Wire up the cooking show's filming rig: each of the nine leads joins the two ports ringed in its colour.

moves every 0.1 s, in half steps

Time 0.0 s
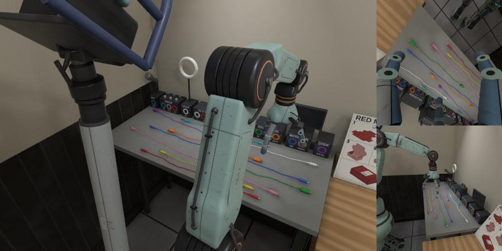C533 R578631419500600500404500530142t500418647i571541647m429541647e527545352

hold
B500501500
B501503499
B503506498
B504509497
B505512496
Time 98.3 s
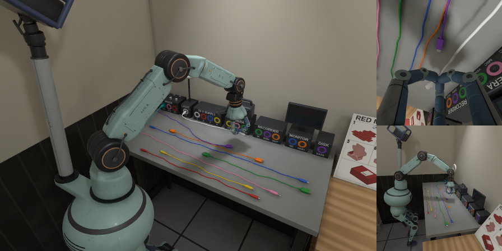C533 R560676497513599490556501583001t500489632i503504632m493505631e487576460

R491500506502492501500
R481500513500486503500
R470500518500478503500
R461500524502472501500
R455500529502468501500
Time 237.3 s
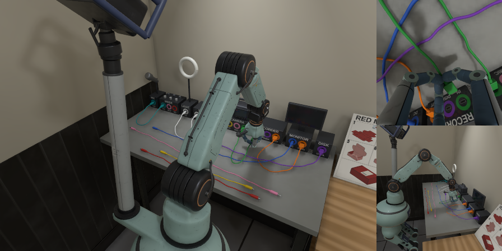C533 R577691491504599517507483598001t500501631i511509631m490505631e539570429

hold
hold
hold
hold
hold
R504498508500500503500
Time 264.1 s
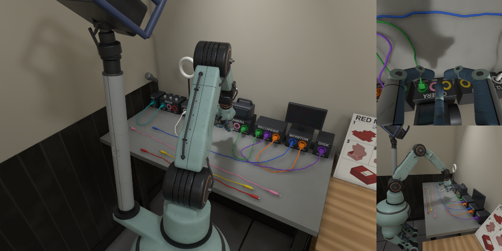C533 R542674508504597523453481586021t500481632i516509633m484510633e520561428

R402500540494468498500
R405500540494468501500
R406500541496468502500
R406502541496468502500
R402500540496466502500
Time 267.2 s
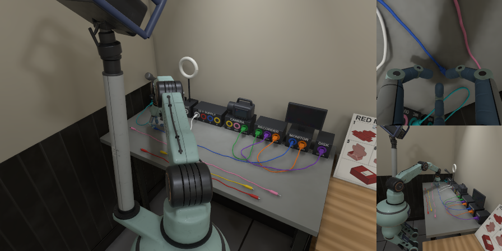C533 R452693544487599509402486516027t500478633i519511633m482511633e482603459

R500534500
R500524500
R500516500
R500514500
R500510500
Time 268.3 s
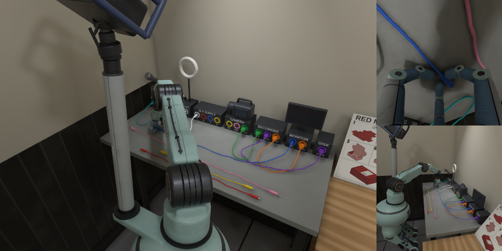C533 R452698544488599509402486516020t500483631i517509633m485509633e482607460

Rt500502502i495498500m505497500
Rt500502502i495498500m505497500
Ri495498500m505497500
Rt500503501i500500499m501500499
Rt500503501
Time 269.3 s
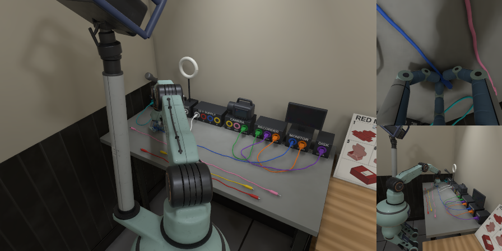C533 R452699544487599509402486516009t500493632i514508632m489507633e482607460

Rt500508494i486492490m514492489
Rt500516485i475486477m525486475
Rt500522479i470483466m529484465
Ri471483468m527485468
Rt500518485i476485475m524487475
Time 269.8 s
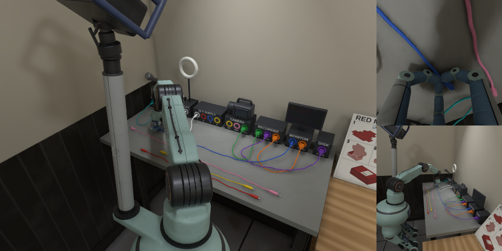C533 R452699544487599509402486516000t500496629i509506630m493503629e482607460

R500498500t500515488i479487480m521489480
R500492500t500514489i480487481m520489482
R500486500t500515488i479487480m521489481
R500476500
R500466500m521489480
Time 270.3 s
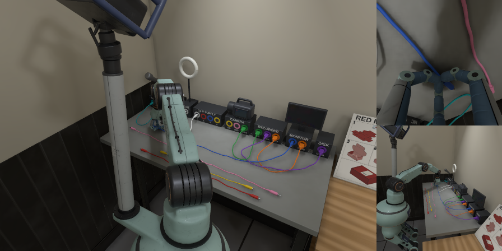C533 R452696544487599509402486516000t500495630i510506631m493503630e482605459

R500452500
R500438500
R500434500
R500442500
R500458500
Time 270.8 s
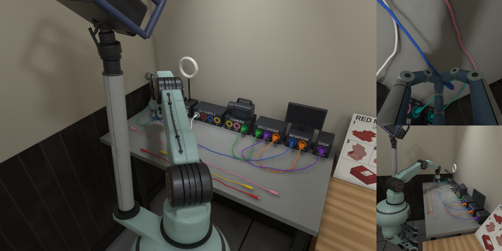C533 R452681544487599509402486516000t500495630i510506631m493503630e482598457

R500472500
R500484500
R500490500
hold
hold
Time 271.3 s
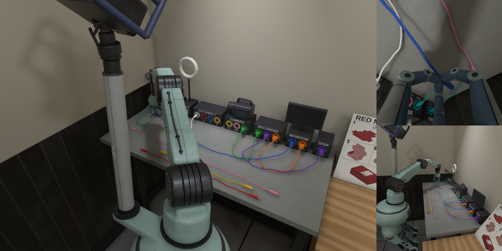C533 R452676544487599509402486516000t500495630i510506631m493503630e483596456

hold
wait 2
R506500499500504500500
R512500497500508500500
R522500494498516499500
R529500491498522499500
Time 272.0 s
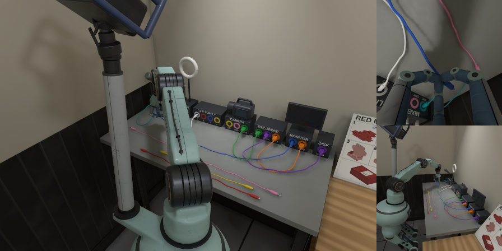C533 R456676543488599510404486525000t500496630i510506631m493503630e484594456

R537500490498528499500
R544500487500532497500
R548500485498536496500
R548500485498536499500
R547500487498536499500
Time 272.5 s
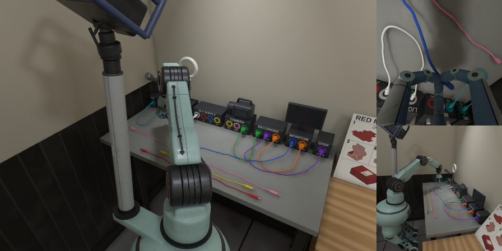C533 R468676539493599512417488554000t500496630i510506631m493503630e489587452

R548500488500536497500
R549502486500536497500
R549500486501536498500
R548500488501536498500
R547500487501536498500
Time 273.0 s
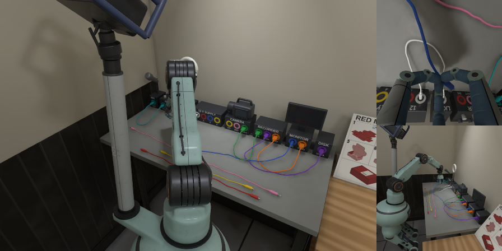C533 R482677536499599514440489579000t500496630i510506631m493503630e495581449

R547500487501536498500
R548500485501536498500
R548502485503536500500
R548500488503534500500
R548500488503534500500
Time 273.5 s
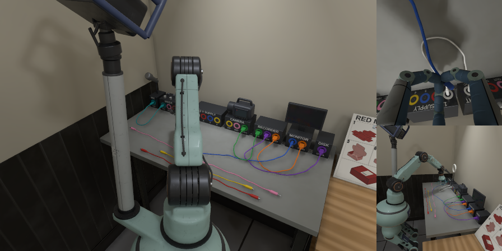C533 R495677532504599515470487594000t500496630i510506631m493503630e500576446

R547500487503536500500
R548502485503536500500
R547502487506536499500
R548502488506536499500
R545504488504532501500
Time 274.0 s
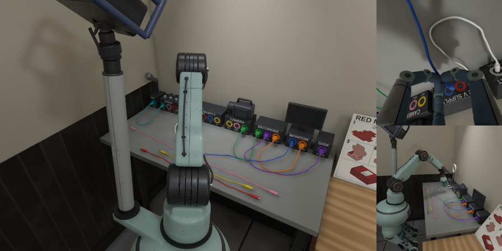C533 R508677529510598517504482598000t500496630i510506631m493503630e504573443

R544520494504528501500
R539536504503524500500
R527546510503514500500
R517548514
R509538511
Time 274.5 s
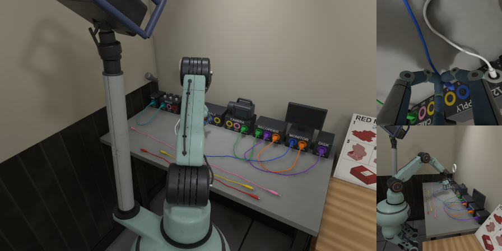C533 R516688531512598518518480596000t500496630i510506631m493503630e508578447

R506526509
R504516505
R500510503
hold
R500500500
hold
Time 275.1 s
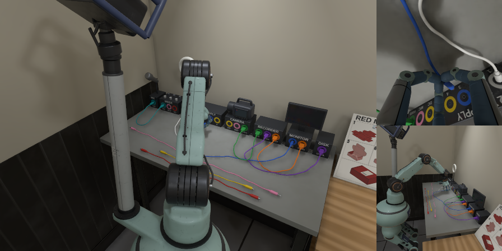C533 R517691532512598518518480596000t500496630i510506631m493503630e508581449

hold
hold
R506500509
R512498518
R516498526
R518498530499500502500
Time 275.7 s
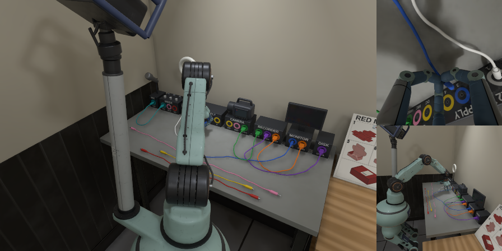C533 R519691535512598518518480596000t500496630i510506631m493503630e509583451

R518498530
R515496528
R510498520
R509500511t500516487
R507500507i478488480
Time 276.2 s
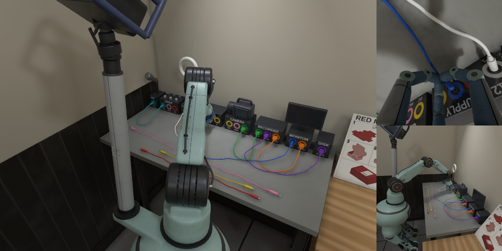C533 R523690542511598518518481596000t500496631i510505631m493503631e511589454

R505500506m522489479
R504502505
R503502502i477488479m522488478
R503500502
R504500505t500517486
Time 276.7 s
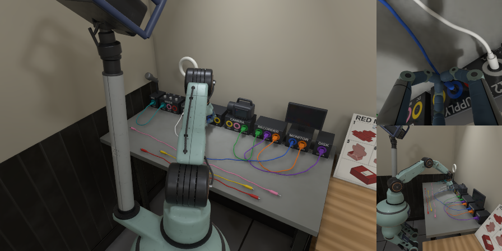C533 R524690543511598518518480596000t500496631i510505631m493503631e511590454

hold
R502500504t500519483i475487475m524487474
R502500504t500521480i472486470m526486469
Rt500523477i471484466m528485465
hold
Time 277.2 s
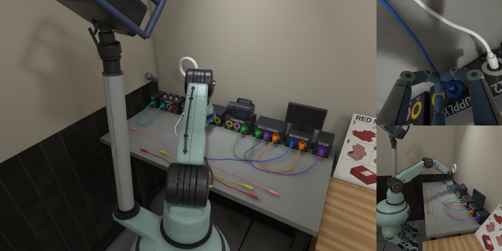C533 R524690543511598518518480596000t500496631i510505631m493503631e511591455

hold
Ri471484467
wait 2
R504500505501502498500
hold
R504498508504500498500t500523478
R506498509505500496500
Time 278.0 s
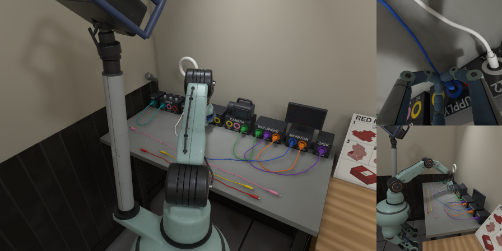C533 R524690543513597519518479596000t500496631i510504631m493503631e511591455

R506498512505500496500
R508498513507500497500
R508498513
R509496511504500498500
R509496514505500496500
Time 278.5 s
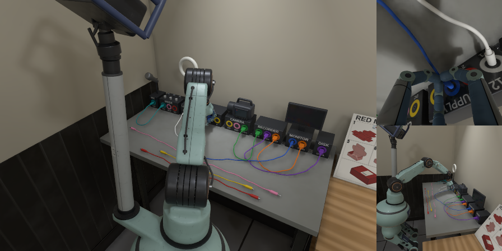C533 R525690545515596523517475595000t500495631i510504631m493502631e511590454

hold
R509498514
R509498514503500500500
hold
hold
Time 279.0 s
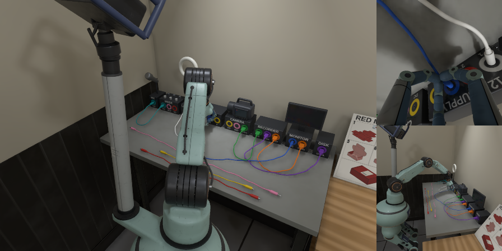C533 R525690545516596524517473595000t500495631i510504631m493502631e510589454

hold
R507498510
R504498508
R502498504
R498498499
R498498496i471485466
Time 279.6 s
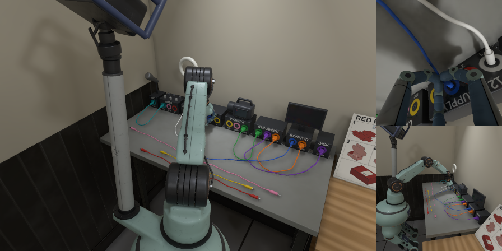C533 R525690545516596525517473595000t500496631i510504632m493503631e510588453

R496498495t500523477i470484466
Rt500523477m529484465
hold
Ri470483465m529484464
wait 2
Rt500520479i472484469m527485468
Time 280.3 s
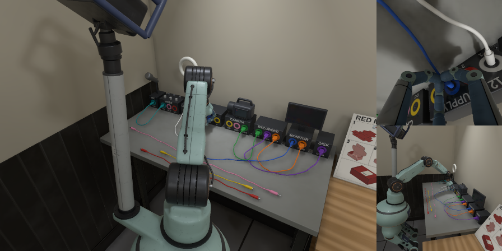C533 R524690544516596525517473595000t500497632i510505632m493503632e510588453

Rt500508490i483491484m515492484
Rt500491499i499500497m498502497
Rt500486501i506504501m491506501
Rt500484502i506506502
Rt500487502i506505501
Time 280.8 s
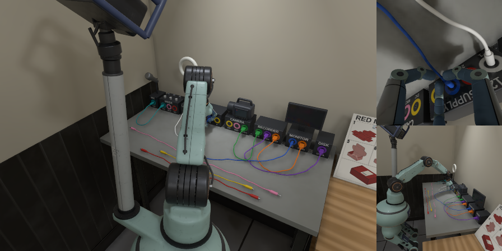C533 R524690544516596525517473595018t500482633i515509632m486508632e510588453

Rt500495500i502502500
Rt500501500
R498496499t500503500i499499500
R496486495
R492474487
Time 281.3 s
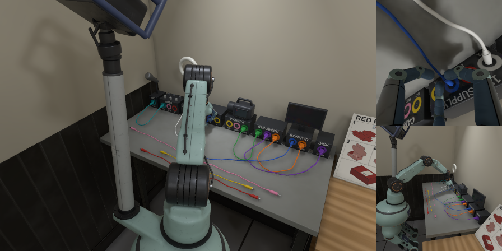C533 R524688543516596525517472595021t500481633i516509632m485509633e510586452

R486462478
R483450466500502500500
R480442449499506502500
R489452433499514504500
R508474424497526508500
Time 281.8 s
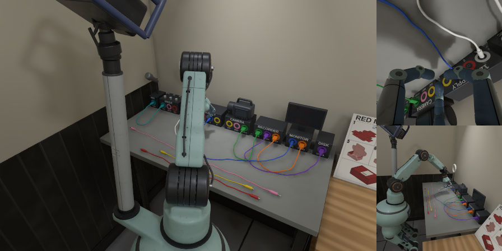C533 R520675530516596524525472593020t500482633i516509632m485509633e508572442

R521488419496534509500
R527496421496536509500
R528500424497536508500
R528502424495536506500
R527500425495536506500
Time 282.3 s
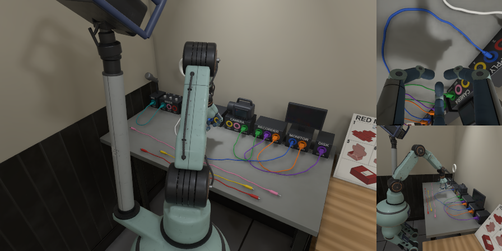C533 R527675508515597516556478580020t500482633i516509632m485509633e512561431

R528500424495536506500
R528500424496536505500
R528500424496536505500
R527500425495536504500
R527502425495536504500
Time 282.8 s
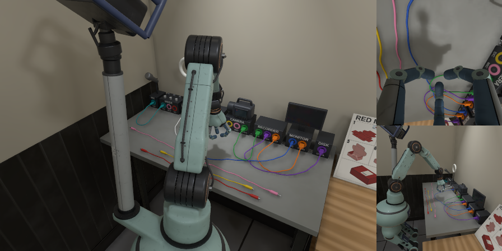C533 R535675487515599508581483556020t500482633i516509632m485509633e514555420

R526502423496536502500
R528500424496536502500
R527500425496536502500
R528500424496536502500
R528500424496536499500
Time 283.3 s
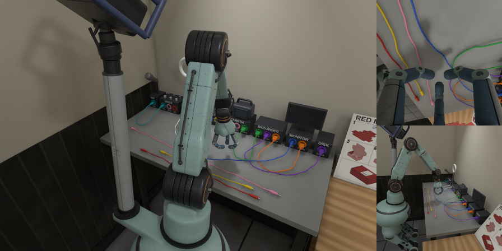C533 R543675466514599501596486526020t500482633i516509632m485509633e516549410

R527500425496536499500
R526502423496538499500
R526502423496536499500
R530504418496536499500
R532510415497532498500
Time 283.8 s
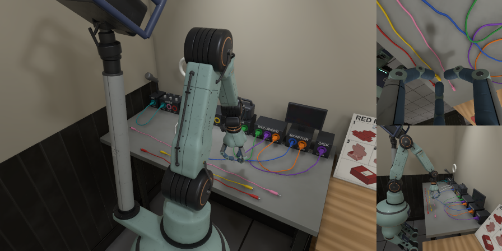C533 R551676444513599494599486492020t500482633i516509632m485509633e517546402

R530516418497524498500
R524522429497514498500
R517522448
R511518468
R507512480
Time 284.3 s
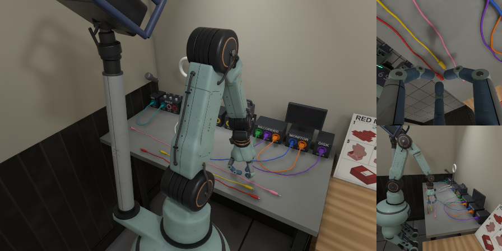C533 R556681429514599491598485484020t500482633i516509632m485509633e519546399

R504506488
R502502494
hold
hold
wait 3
R500510500t500497500i503502500m497502500
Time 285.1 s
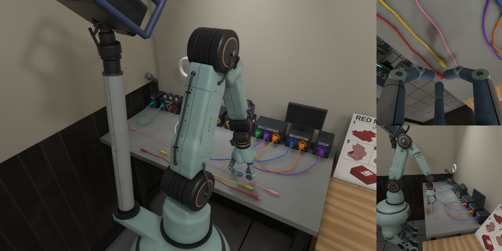C533 R556682427514599491597485484020t500482633i516509632m485509633e519546399

R500520500
R500538500500498503500
R500552500
R500552500500498500500
R497544500
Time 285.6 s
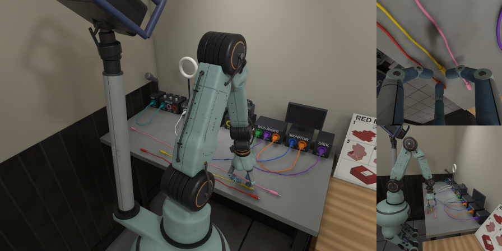C533 R557692427513599491598486485027t500479633i519511632m482511633e526551407

R497534500
R500524500
R501516498
R500512500
R500510500
